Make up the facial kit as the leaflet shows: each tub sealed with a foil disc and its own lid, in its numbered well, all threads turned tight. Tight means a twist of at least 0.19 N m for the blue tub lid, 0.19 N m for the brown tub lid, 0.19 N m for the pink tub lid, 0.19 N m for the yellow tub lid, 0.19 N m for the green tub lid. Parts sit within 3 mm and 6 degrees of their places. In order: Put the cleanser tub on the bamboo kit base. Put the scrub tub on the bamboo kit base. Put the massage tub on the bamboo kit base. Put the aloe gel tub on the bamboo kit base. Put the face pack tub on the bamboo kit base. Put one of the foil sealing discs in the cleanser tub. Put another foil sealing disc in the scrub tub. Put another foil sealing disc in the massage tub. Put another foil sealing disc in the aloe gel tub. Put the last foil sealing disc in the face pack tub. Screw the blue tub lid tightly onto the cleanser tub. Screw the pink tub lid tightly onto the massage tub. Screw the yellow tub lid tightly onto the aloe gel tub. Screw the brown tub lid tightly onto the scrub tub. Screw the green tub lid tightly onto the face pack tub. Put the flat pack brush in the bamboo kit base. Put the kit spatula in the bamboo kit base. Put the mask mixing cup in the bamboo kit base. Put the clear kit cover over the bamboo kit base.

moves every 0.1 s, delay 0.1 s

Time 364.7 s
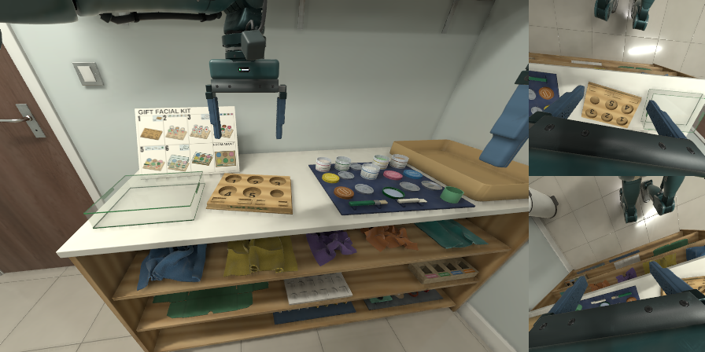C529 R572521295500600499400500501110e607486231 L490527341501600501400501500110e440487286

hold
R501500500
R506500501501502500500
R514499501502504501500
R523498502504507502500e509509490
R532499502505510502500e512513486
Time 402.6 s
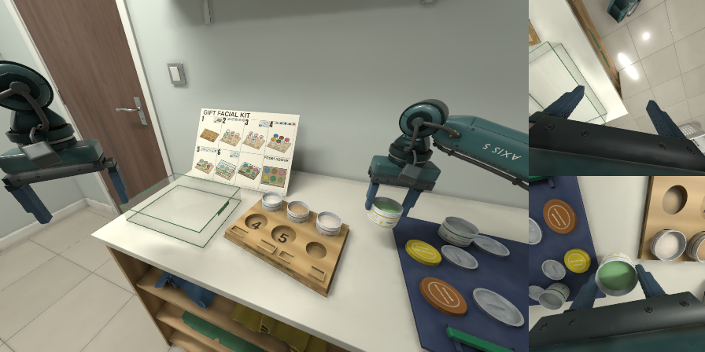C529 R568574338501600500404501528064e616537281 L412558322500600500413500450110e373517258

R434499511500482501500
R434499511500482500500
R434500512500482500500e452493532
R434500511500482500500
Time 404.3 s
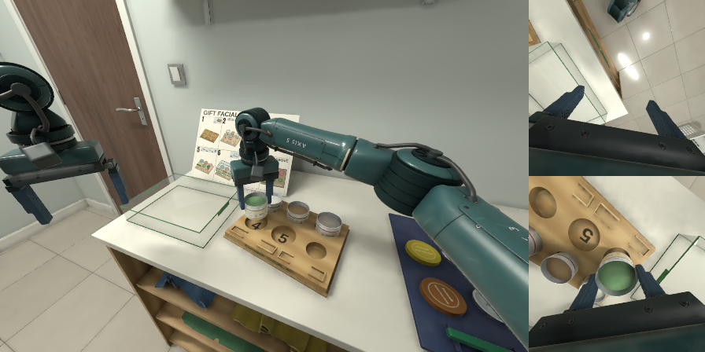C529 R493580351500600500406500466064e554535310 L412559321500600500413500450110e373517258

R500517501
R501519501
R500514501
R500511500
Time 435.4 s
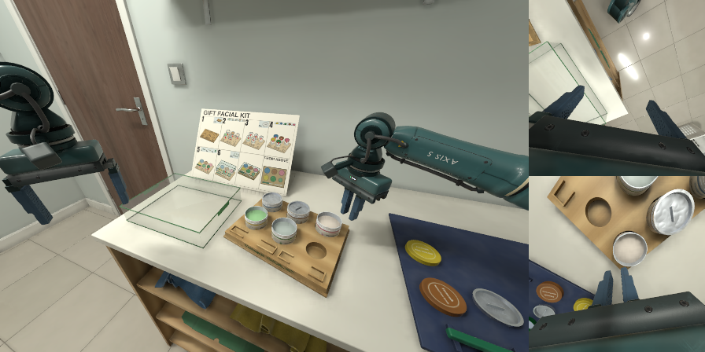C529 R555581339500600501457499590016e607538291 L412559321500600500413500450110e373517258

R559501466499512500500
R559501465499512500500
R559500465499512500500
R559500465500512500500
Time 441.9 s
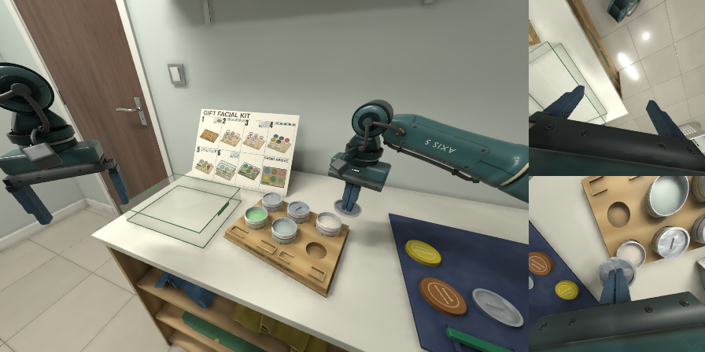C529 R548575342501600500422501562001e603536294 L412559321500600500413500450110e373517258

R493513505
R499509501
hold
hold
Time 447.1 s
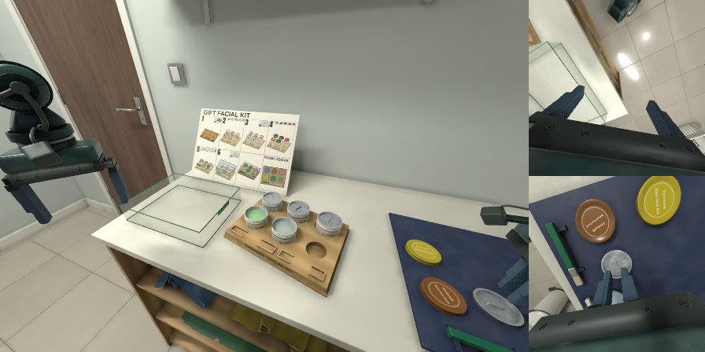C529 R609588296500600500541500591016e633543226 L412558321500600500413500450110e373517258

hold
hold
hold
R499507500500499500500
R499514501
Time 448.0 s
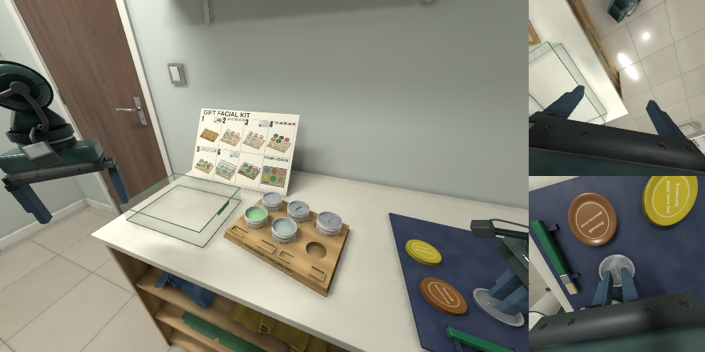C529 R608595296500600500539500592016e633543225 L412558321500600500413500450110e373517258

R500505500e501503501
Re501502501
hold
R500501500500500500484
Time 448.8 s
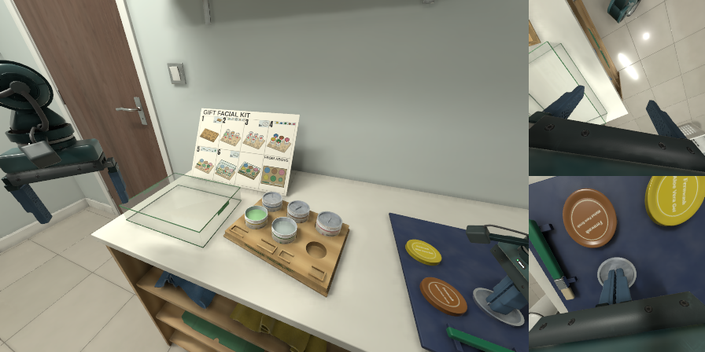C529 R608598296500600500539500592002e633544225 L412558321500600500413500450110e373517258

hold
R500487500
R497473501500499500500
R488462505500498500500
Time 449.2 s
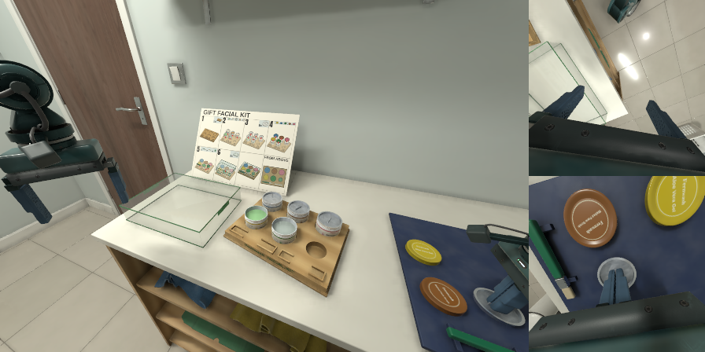C529 R608596296500600500539500592001e633544225 L412558321500600500413500450110e373517258

R475461511499497500500
R459471520499494500500
R446484526500492500500
R440492529500492500500e490493563
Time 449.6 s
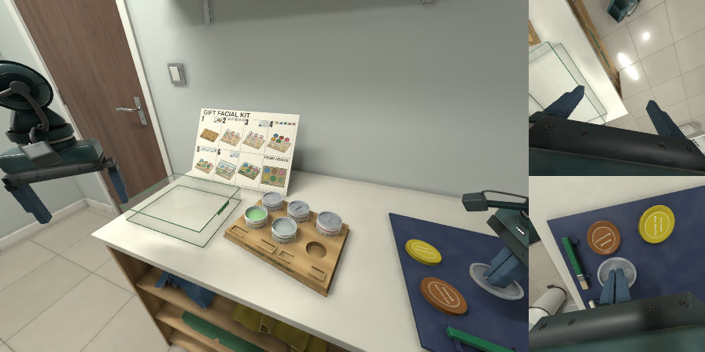C529 R599581301500600500534500594001e633543237 L412558322500600500413500450110e373517258

R439495529500492500500e484491565
R438496530500491500500e477490566
R438496529500491500500e471490563
R438495529500492501500
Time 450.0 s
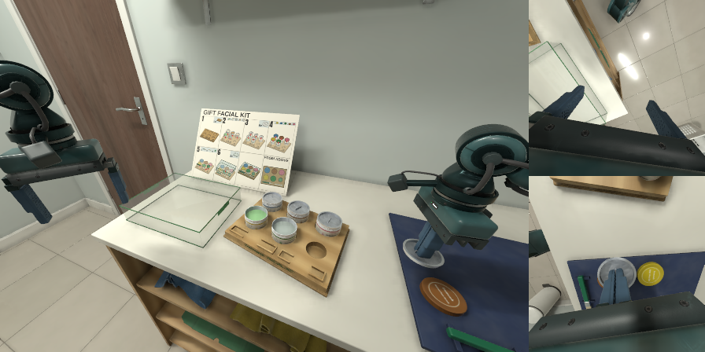C529 R573579313501600500522500597001e627539264 L412558321500600500413500450110e373517258

R438496529500492501500
R438496530501492501500
R438496530501491500500
R438496530501491500500
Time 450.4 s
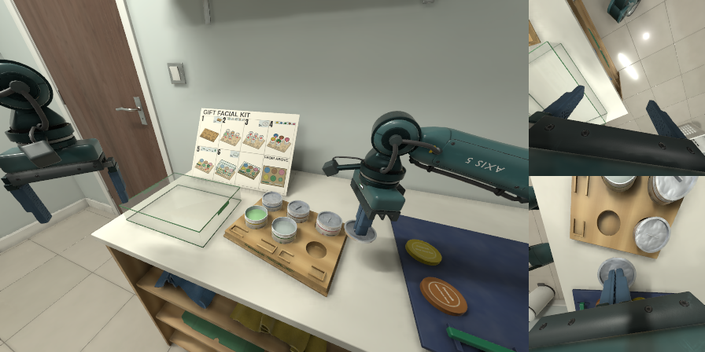C529 R547577325500600499511501599001e610536288 L412558321500600500413500450110e373517258

R439497529500491501500
R439496530500492501500
R439496530501492500500
R440496529501492500500
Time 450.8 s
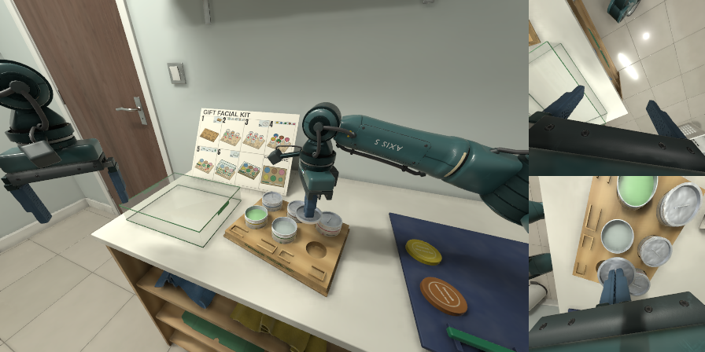C529 R522575337500600499498501600001e586534304 L412558321500600500413500450110e373517258

R444498527501493501500
R453502524501495501500
R463506519501497501500
R479511512
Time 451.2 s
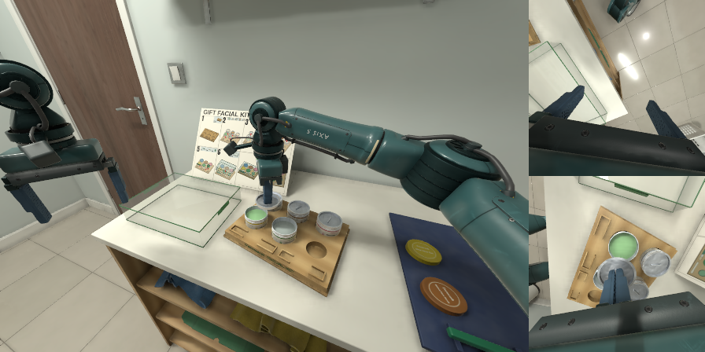C529 R498574348500600499489501599001e561532310 L412558321500600500413500450110e373517258

R492514507
R499510503
R500504501500500500500
hold
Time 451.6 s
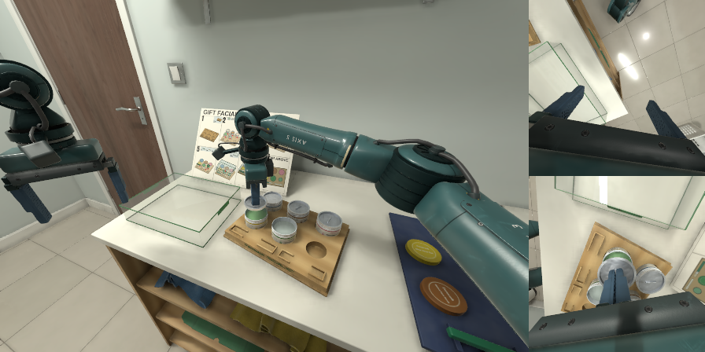C529 R492579351500600500487500599001e554534310 L412558321500600500413500450110e373517258

hold
R500508501503500502500
R500515502505500503500
R500517503505500503500
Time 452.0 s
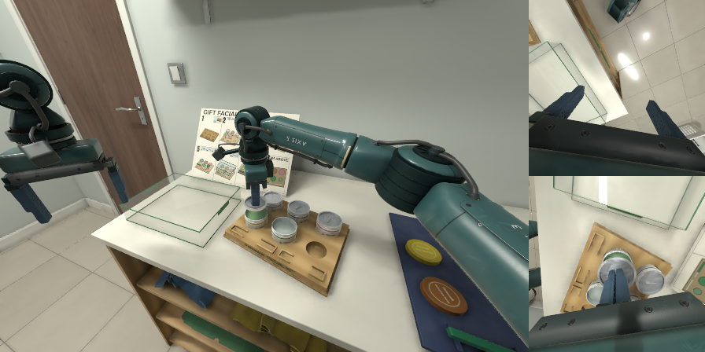C529 R492580351499600501487499599001e555534310 L412558321500600500413500450110e373517258

R500513502504500502500
R500510501
R500507500
R501504499
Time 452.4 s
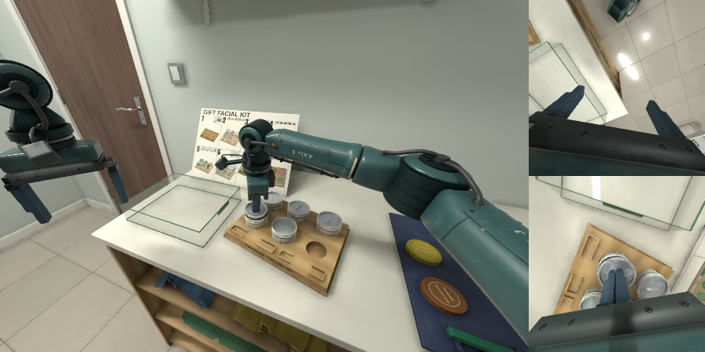C529 R493586352496600507488493599001e559538310 L412558321500600500413500450110e373517258

R503502497
R503501497500500497500
R501501499500500495500
R498501500499500496500
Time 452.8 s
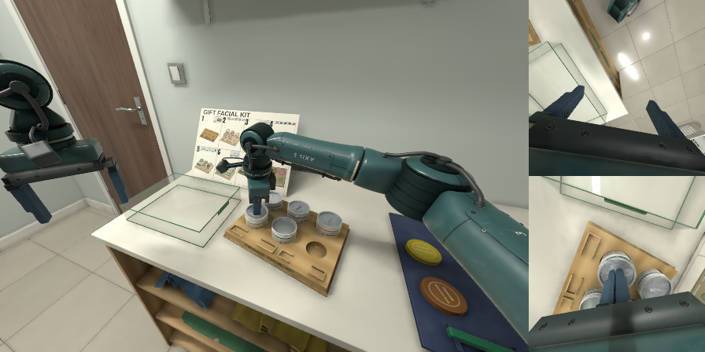C529 R493587351498600507487493599001e559538310 L412558321500600500413500450110e373517258

R498501499498500497500
R499502499496500500500
R499503500494500502500
R500503500
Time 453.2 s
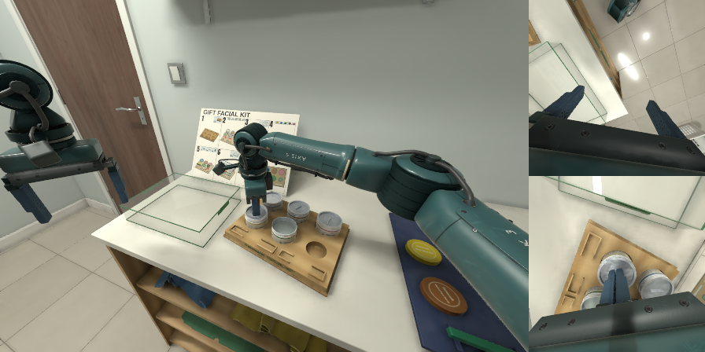C529 R493588351502600504487496599001e556538310 L412558321500600500413500450110e373517258

R500503500
R501502500
hold
hold
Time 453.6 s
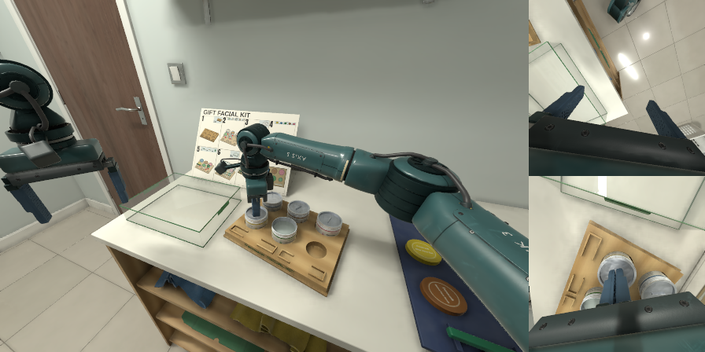C529 R493589351500600500487500599001e555539311 L412558322500600500413500450110e373517258

hold
R500502500500500500510
R500502500500500500509
hold
hold
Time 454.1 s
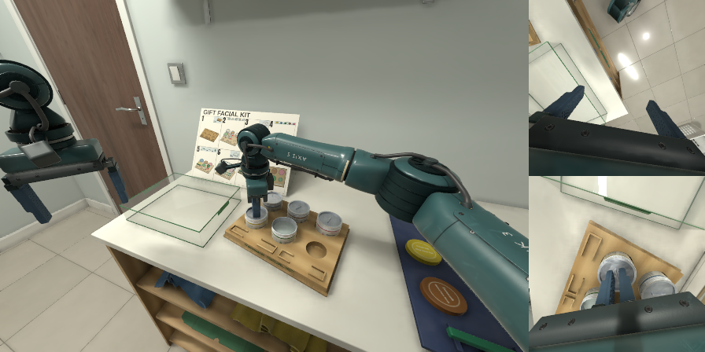C529 R493589351500600500487500599010e556539311 L412558321500600500413500450110e373517258

R501495500500500500506
R503484499
R514477494
R530479486500501500500
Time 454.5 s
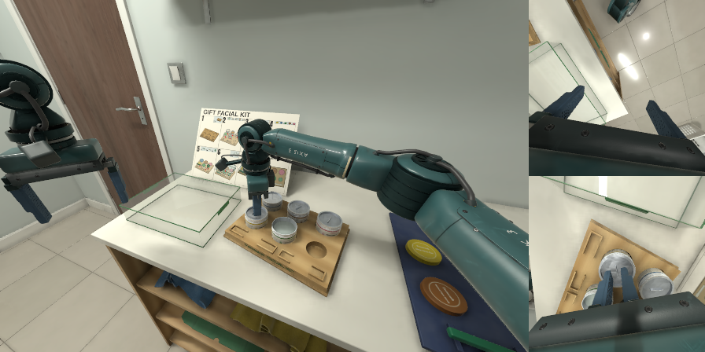C529 R494585351500600500487500599016e556538310 L412558321500600500413500450110e373517258

R547487480500502500500
R557495475500504500500
R561499472499505500500
R562500471499505499500e562500476
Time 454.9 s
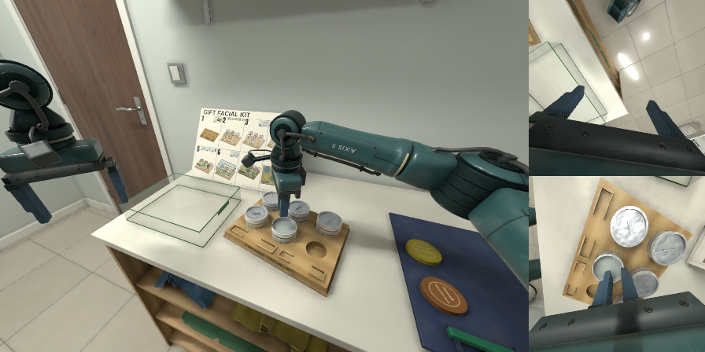C529 R514580342499600501491499600016e576535308 L412558321500600500413500450110e373517258

R563500472499505499500
R563500471499505500500
R563501471499505500500
R563501471499505499500
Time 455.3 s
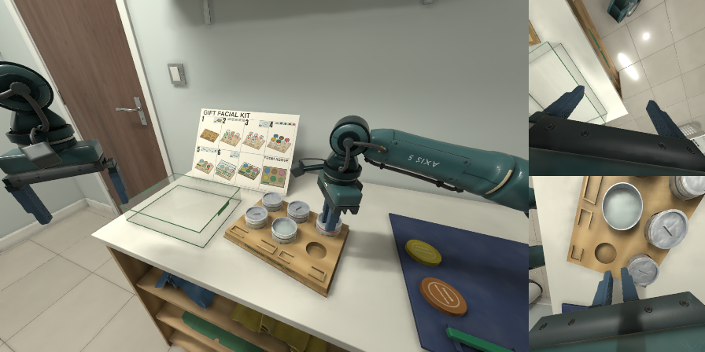C529 R539580330499600500498499600016e601537296 L412559321500600500413500450110e373517258

R563501471499505499500
R563501471500505500500
R563501471500506500500
R562500472499506500500
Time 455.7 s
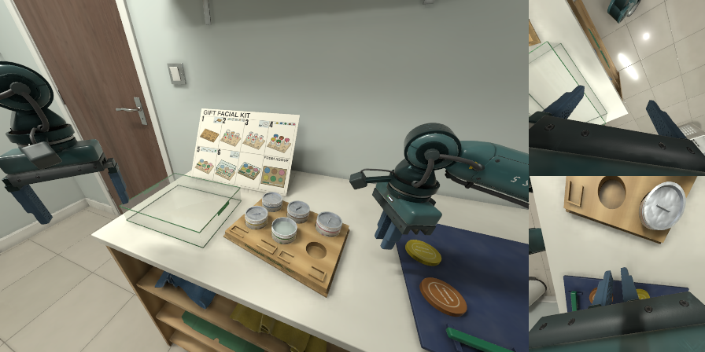C529 R565581318500600501505499600016e621539275 L412559321500600500413500450110e373517258

R562500472499505499500
R563501471499505499500
R563501471499505499500
R563500471499505500500
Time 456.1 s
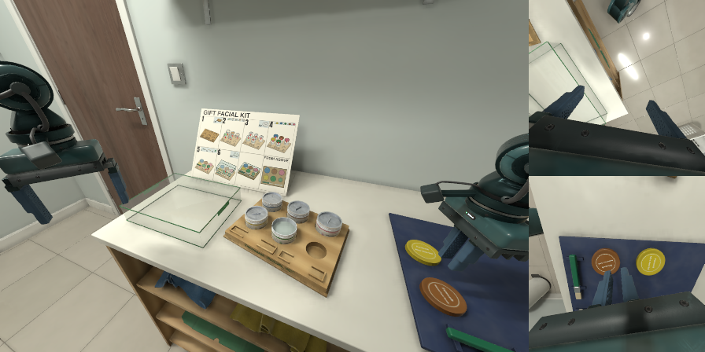C529 R591581306500600500513500599016e632542249 L412559321500600500413500450110e373517258

R563500471500505500500
R561500472500505500500e498506451
R561500472500506499500e496508459 Le500503500
R562500472500506499500e493506465
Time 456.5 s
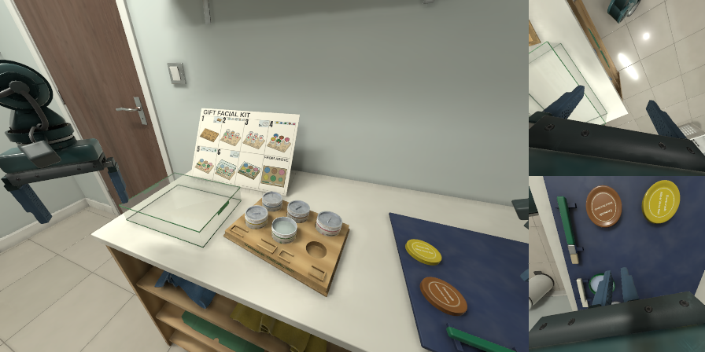C529 R617580294499600500520500598016e633542225 L412558321500600500413500450110e373516258

R561500472500505500500e493504470
R559503473499504500500e494499476
R551508477499503500500e495494482 Le500498500
R540517482500502499500
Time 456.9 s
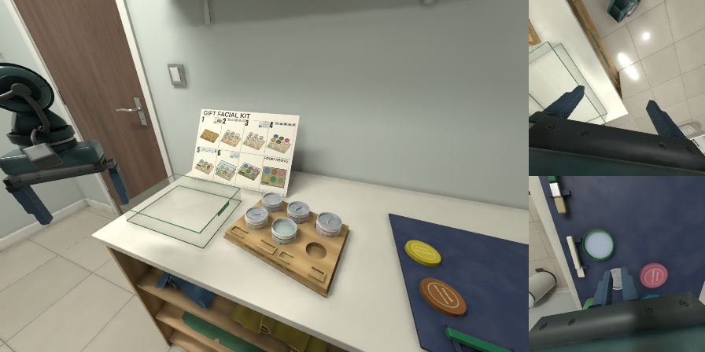C529 R642582282499600500527500596016e630546212 L412559321500600500413500450110e373518258

R526521489500501499500
R513520496
R504515500
hold
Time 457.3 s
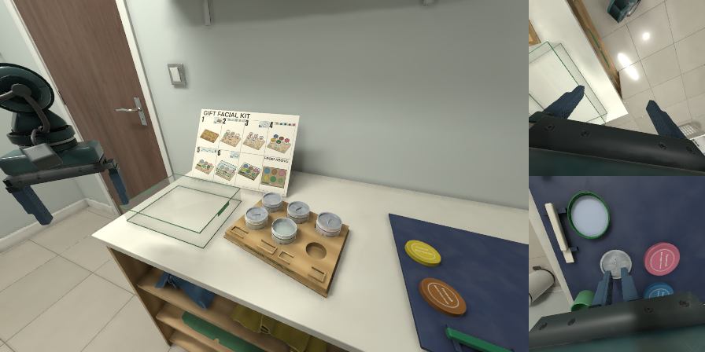C529 R652590278500600500528500596016e629544208 L412559321500600500413500450110e373517258

hold
hold
hold
R499506500500504500500
R498512499500507500500
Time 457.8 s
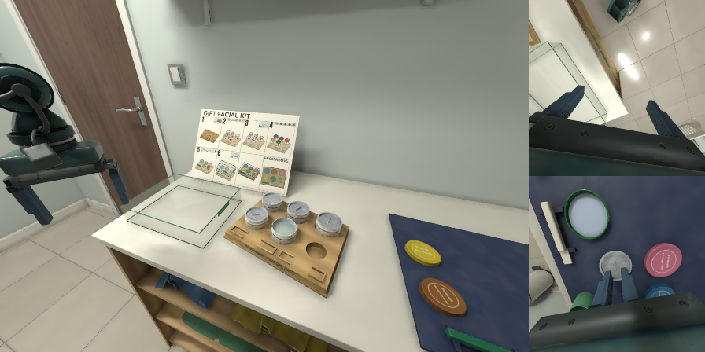C529 R652591278500600500529500596016e629544208 L412559321500600500413500450110e373517258

R498515499500507500500
R498514499500506500500
R499512500
R500509500
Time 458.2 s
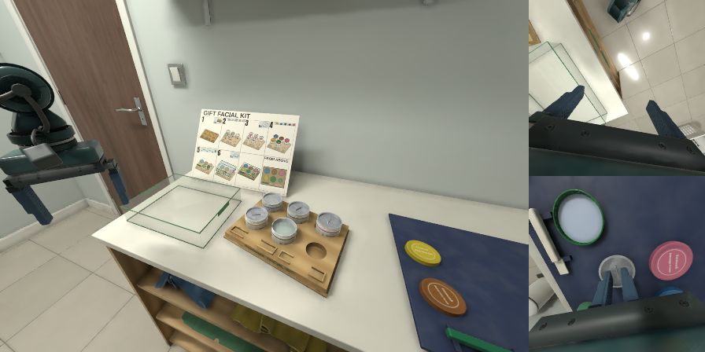C529 R651596278500600500538500593016e629544207 L412559321500600500413500450110e373517258

R500505500
R500502500
hold
R500500500500500500484
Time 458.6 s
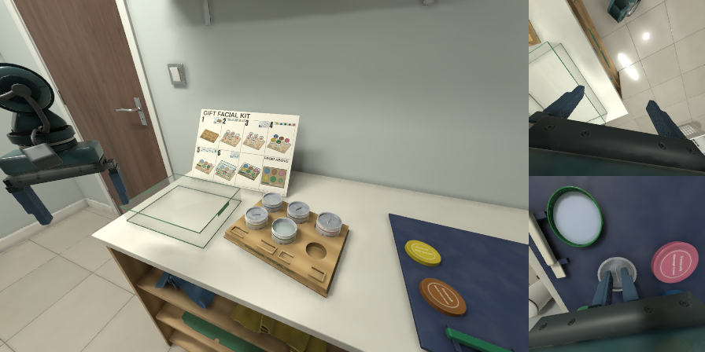C529 R651598278500600500538500592016e629544207 L412559321500600500413500450110e373517258

hold
hold
hold
hold
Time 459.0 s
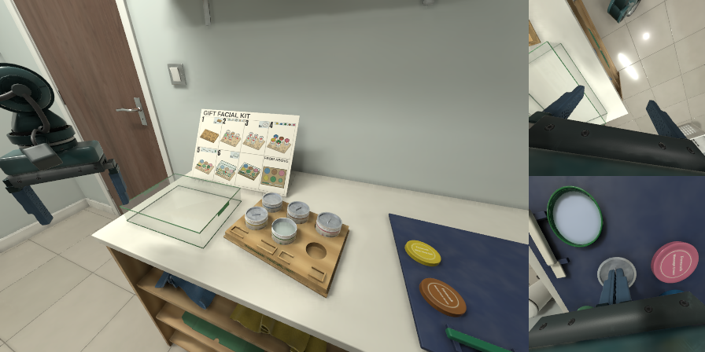C529 R651598278500600500538500592001e629544207 L412559321500600500413500450110e373517258

hold
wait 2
R500488500
R498474501e501503502
R488463505500498500500e503504505
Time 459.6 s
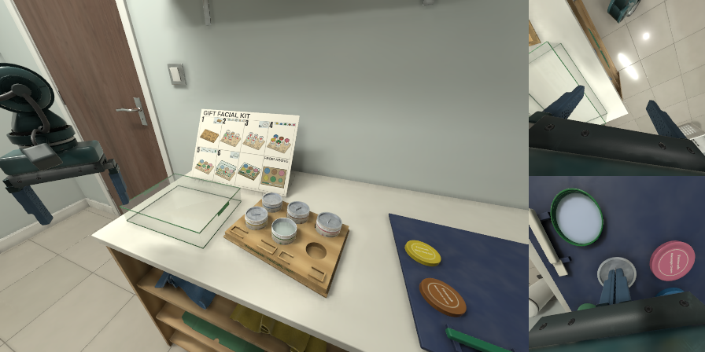C529 R651595278500600500538500592001e629544206 L412559321500600500413500450110e373517258

R476461510500494500500
R461471517500489500500
R448484522500486500500
R441493526499484500500
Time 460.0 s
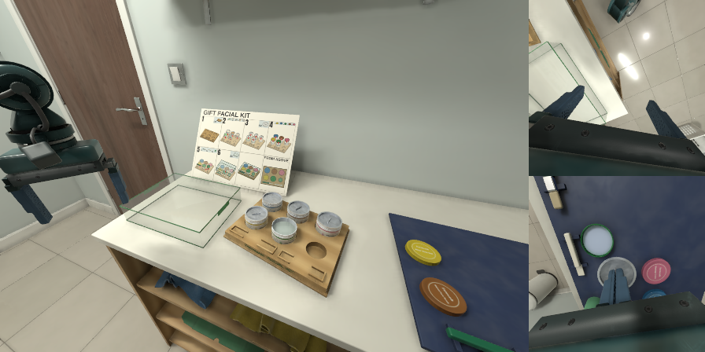C529 R639581283500600500528500596001e630544210 L412558322500600500413500450110e373517258

R439496527500482500500
R439497527500482500500
R439496527500482500500
R439497527500483501500
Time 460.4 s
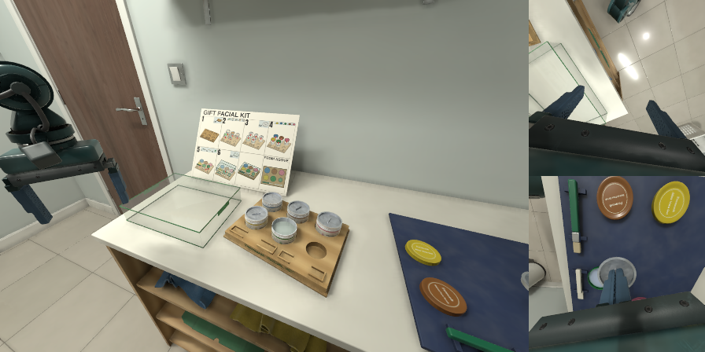C529 R613579295501600500503500600001e633543222 L412558322500600500413500450110e373517258

R439497527500482501500
R439497527500482500500
R438496527500482500500e489496562
R438496527500482501500e484494561
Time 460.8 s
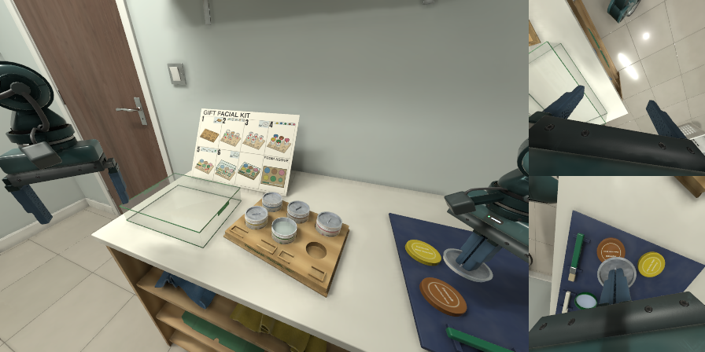C529 R588578306501600500477500597001e632543246 L412559321500600500413500450110e373517258

R439496527500483501500
R439497527500483500500
R439496527501482500500
R439497527501482501500
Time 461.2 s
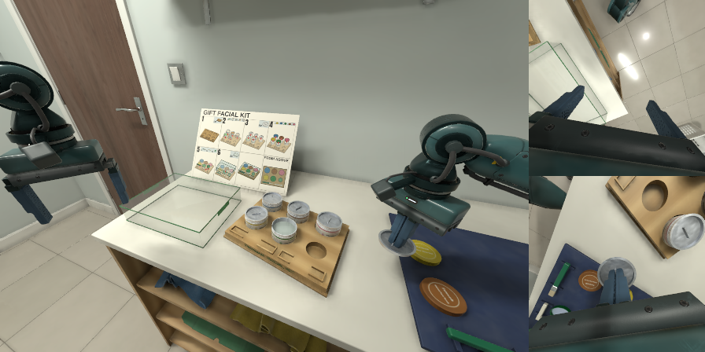C529 R562576317501600500454501589001e623540272 L412559321500600500413500450110e373517258

R439497527500482501500e457491548
R438497527500482500500e452481543
R439496526500483500500e449482538
R442496525501485500500
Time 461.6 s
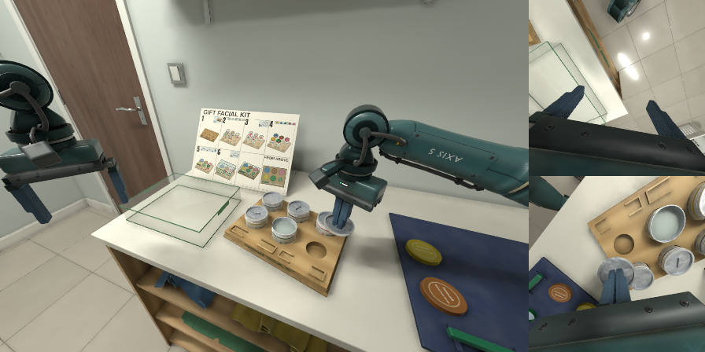C529 R536575328501600500432501574001e604536293 L412558321500600500413500450110e373517258

R446499524501487501500
R454503521501491501500
R464507517500495501500
R480511510
